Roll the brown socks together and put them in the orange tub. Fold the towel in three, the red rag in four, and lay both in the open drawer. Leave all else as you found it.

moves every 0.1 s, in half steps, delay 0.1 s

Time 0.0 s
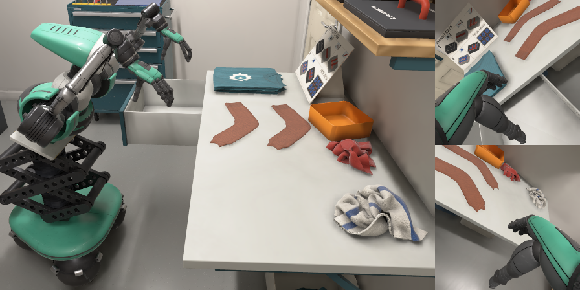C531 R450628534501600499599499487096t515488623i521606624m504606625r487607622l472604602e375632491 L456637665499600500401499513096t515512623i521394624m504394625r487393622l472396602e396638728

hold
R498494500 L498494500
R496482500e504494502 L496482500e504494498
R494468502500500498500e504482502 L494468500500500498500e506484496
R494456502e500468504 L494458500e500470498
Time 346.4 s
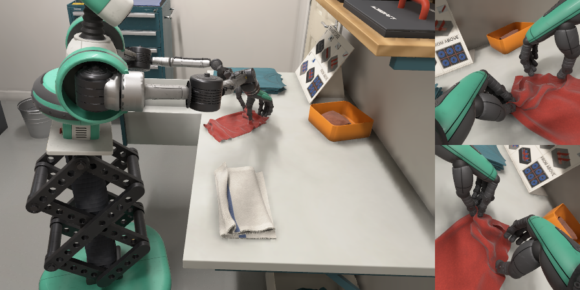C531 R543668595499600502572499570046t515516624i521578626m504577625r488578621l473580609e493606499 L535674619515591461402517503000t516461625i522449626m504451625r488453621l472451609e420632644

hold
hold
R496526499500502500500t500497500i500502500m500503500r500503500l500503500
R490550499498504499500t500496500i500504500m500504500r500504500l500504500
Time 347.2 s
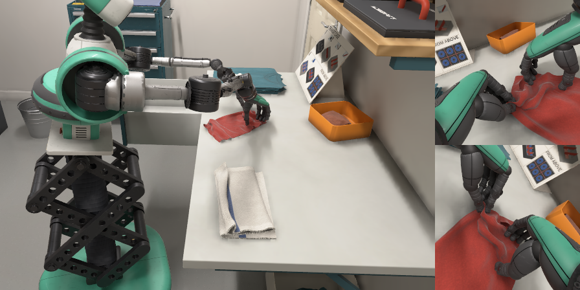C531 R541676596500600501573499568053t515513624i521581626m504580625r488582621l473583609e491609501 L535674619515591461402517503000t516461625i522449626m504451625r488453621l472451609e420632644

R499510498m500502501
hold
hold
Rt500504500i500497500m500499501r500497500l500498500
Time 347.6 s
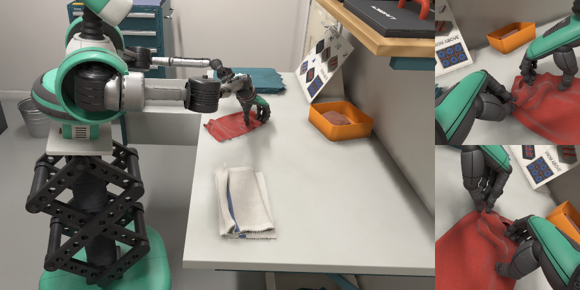C531 R541676596501600501573498568053t515512624i521581626m504580625r488582621l473584609e491610501 L534674619515591461402517503000t516461625i522449626m504451625r488453621l472451609e420632644

Rt500506500i500495500m500496501r500495500l500496500
Rl500496500
Rt500504500i500495499m500496500r500495500l500496500
Rt500504500i500494499m500496500r500495500l500496500
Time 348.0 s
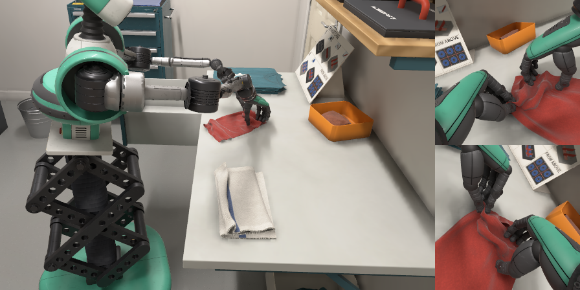C531 R541676596501600502573498568046t515517624i521578626m504577625r488577622l473580609e491610501 L535674619515591461402517503000t516461625i522449626m504451625r488453621l472451609e420632644

Ri500495500m500496500r500495500l500496500
Rt500504500i500496500m500496501r500495500l500496500
Rt500504500i500496500m500497501r500495500l500496500
Rt500504500i500496500m500496501r500495500l500496500
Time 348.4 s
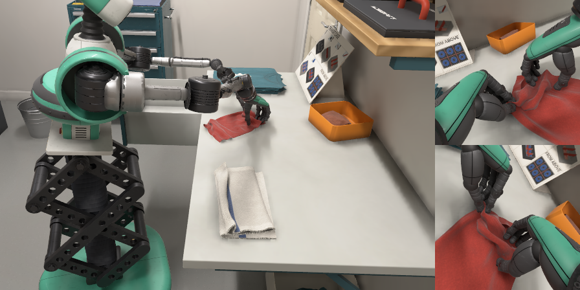C531 R541676596501600501573498568038t515521624i521573625m504573625r488571622l473575609e491610501 L535674619515591461402517503000t516461625i522449626m504451625r488453621l472451609e420632644

Rt500504500i500496500m500496501r500495500l500495500
Rt500504500i500496500m500496501r500495500l500495500
Rt500504500i500496500m500496501r500495500l500495500
Rt500505500i500496500m500496500r500495500l500495500
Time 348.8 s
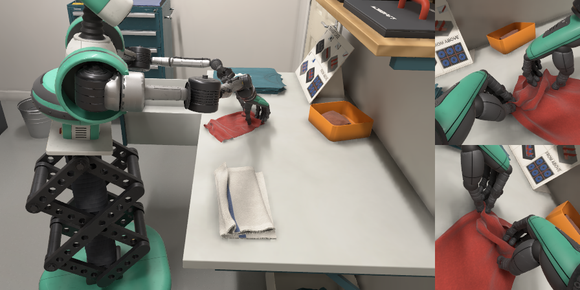C531 R541676596501600501573498568029t515525624i521569625m504568625r488565622l473569609e491610501 L535674619515591461402517503000t516461625i522449626m504451625r488453621l472451609e420632644

Rt500505500i500496501m500496501r500495500l500495500
Rt500505500i500496500m500496501r500495500l500495500
Rt500505500i500495500m500496501r500495500l500495500
Rt500505500i500494500m500495500r500495500l500495500
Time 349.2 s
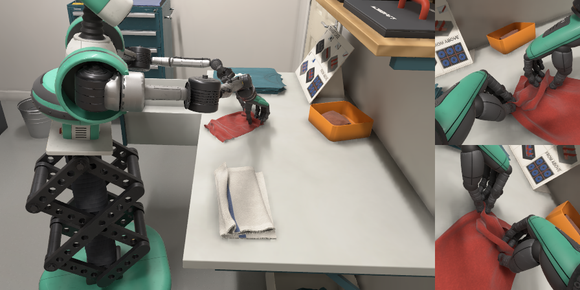C531 R541676596501600501573499568019t515530625i521565625m504563625r488559622l472563609e491609501 L535674619515591461402517503000t516461625i522449626m504451625r488453621l472451609e420632644

Rt500505500m500496500r500495500l500495500
Rt500505500i500495500m500496501r500495500l500494500
Rt500506500i500494500m500496501r500495500l500494500
Rt500506500i500494500m500496501r500495500l500494500
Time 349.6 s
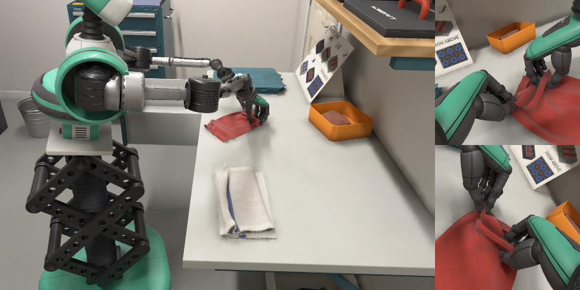C531 R541676596501600501573499568009t515535625i521559626m504557625r488553622l472556609e491610501 L535674619515591461402517503000t516461625i522449626m504451625r488453621l472451609e420632644

Rt500507499i500493499m500495500r500495500l500494500
Rt500508499i500492499m500495500
Rt500507499i500497499m500494500
Rt500504499m500495500
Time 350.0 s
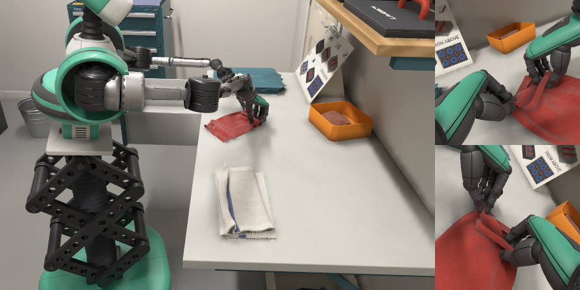C531 R541676596500600501573499568002t515537626i522555627m504553626r487547622l472550610e491609501 L534674619515591461402517503000t516461625i522449626m504451625r488453621l472451609e420632644

Rt500506499i499497499
Rt502522492i499487496m501496497
Rt504537482i498479491m501492495
Rt507548471i497472486m501489493
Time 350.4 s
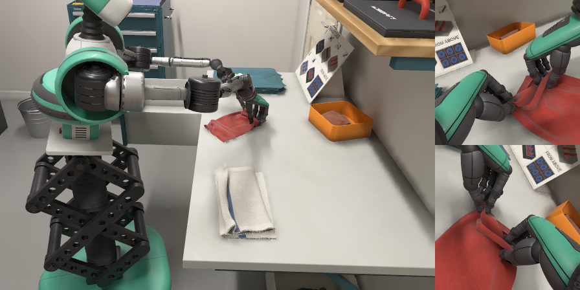C531 R541676596500600501573499568000t515538626i522554626m504550625r488547622l472549609e491609501 L534674619515591461402517503000t516461625i522449626m504451625r488453621l472451609e420632644

hold
hold
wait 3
R500508500
R500500500 L500496500
